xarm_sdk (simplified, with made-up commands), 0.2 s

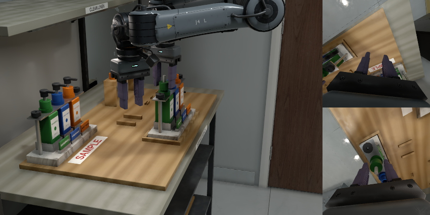R 237 41 192, 0 0 -100, 97 -25 0, 44. L 262 273 201, 0 0 -100, 62 79 0, 37. Base. Camera -142 1289 580, 28 -90 -34, -95 -30 0
right.set_servo_cartesian([237.3, 40.6, 192.3, 180.0, 0.2, 75.3])
right.set_gripper_position(398)
left.set_servo_cartesian([261.9, 273.1, 201.0, -179.9, -0.1, 141.9])
left.set_gripper_position(334)
base.move(0.0, 0.0, 0.0)

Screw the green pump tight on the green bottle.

right.set_servo_cartesian([237.3, 40.5, 192.3, 180.0, 0.2, 75.3])
right.set_gripper_position(244)
left.set_servo_cartesian([262.1, 272.8, 201.0, -179.9, -0.1, 141.9])
base.move(-0.1, -0.1, 0.0)
